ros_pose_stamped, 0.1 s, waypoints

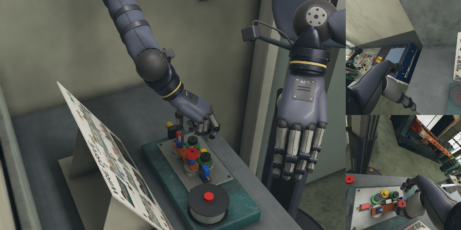R 279 -278 1045, 0 0 -100, -7 100 0, 49, tips 15 15 124, 24 78 126, 6 79 125, -10 40 66, -21 39 60. L 503 -78 1239, 0 0 -100, -100 0 0, 96, tips 15 12 123, 21 -106 124, 4 -106 125, -13 -107 122, -28 -104 102. Camera 1074 -126 1739, -76 -20 -62, -26 97 0
right_pose: {position: {x: 0.2792, y: -0.2779, z: 1.0446}, orientation: {x: -0.033, y: 0.999, z: -0.002, w: 0.001}}
right_gripper: {position: 0.0489}
right_thumb: {thumb_x: 0.0149, thumb_y: 0.0147, thumb_z: 0.1244}
right_index: {index_x: 0.0241, index_y: 0.0783, index_z: 0.1257}
right_middle: {middle_x: 0.0060, middle_y: 0.0788, middle_z: 0.1251}
right_ring: {ring_x: -0.0098, ring_y: 0.0404, ring_z: 0.0662}
right_little: {little_x: -0.0211, little_y: 0.0387, little_z: 0.0599}
left_pose: {position: {x: 0.5031, y: -0.0777, z: 1.2387}, orientation: {x: 0.707, y: -0.707, z: 0.000, w: 0.000}}
left_gripper: {position: 0.0960}
left_thumb: {thumb_x: 0.0150, thumb_y: 0.0120, thumb_z: 0.1231}
left_index: {index_x: 0.0211, index_y: -0.1056, index_z: 0.1242}
left_middle: {middle_x: 0.0040, middle_y: -0.1062, middle_z: 0.1253}
left_ring: {ring_x: -0.0126, ring_y: -0.1069, ring_z: 0.1215}
left_little: {little_x: -0.0282, little_y: -0.1044, little_z: 0.1022}

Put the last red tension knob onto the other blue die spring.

right_pose: {position: {x: 0.1891, y: -0.2809, z: 1.0196}, orientation: {x: -0.124, y: 0.992, z: -0.002, w: 0.002}}
right_thumb: {thumb_x: 0.0150, thumb_y: 0.0143, thumb_z: 0.1244}
right_index: {index_x: 0.0241, index_y: 0.0785, index_z: 0.1257}
right_middle: {middle_x: 0.0060, middle_y: 0.0784, middle_z: 0.1251}
right_ring: {ring_x: -0.0099, ring_y: 0.0406, ring_z: 0.0661}
right_little: {little_x: -0.0209, little_y: 0.0386, little_z: 0.0599}
left_pose: {position: {x: 0.5027, y: -0.0785, z: 1.2387}, orientation: {x: 0.710, y: -0.704, z: 0.000, w: 0.000}}
